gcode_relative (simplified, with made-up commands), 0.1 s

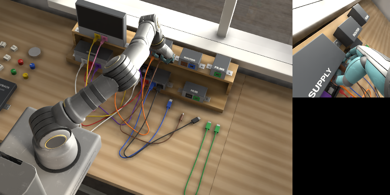R 587 -149 906, 8 31 -95, 3 -95 -31, 12, tips 14 22 90, 14 57 91, 5 36 60. Base. Camera -397 -458 2160, 53 19 -83, 39 -92 4

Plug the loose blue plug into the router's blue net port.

G91 G1 X-6.2 Y-1.0 Z6.3 A0.0 B0.0 C0.0 S11.6
